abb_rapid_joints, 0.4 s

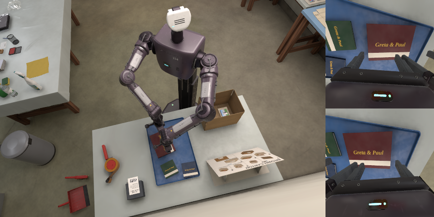R joints 84 -2 -123 75 -51 -5 22, 467 56 120, 13 7 -99, -53 -84 -13, 91. L joints 81 26 -115 69 -54 9 -84, 543 156 121, -2 -14 -99, -64 -76 12, 91. Torso joints 921. Base. Camera 801 447 1492, -34 -31 -89, -52 85 -10
T_ROB_R: MoveAbsJ [83.9,-2.2,-123.1,75.5,-51.2,-4.9,22.3], vmax, fine, tool0;
T_ROB_R: g_MoveTo 91.1;
T_ROB_L: MoveAbsJ [80.7,26.1,-115.4,68.5,-54.5,8.8,-84.2], vmax, fine, tool0;
T_ROB_L: g_MoveTo 90.7;
Set_torso [920.9];
Set_base [0.0,0.0,0.0];

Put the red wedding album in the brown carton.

T_ROB_R: MoveAbsJ [73.0,-5.0,-123.6,62.6,-47.9,-7.3,14.2], vmax, fine, tool0;
T_ROB_R: g_MoveTo 91.6;
T_ROB_L: MoveAbsJ [72.8,19.9,-118.0,55.5,-48.5,11.0,-88.5], vmax, fine, tool0;
Set_torso [919.5];
Set_base [0.1,0.0,0.0];
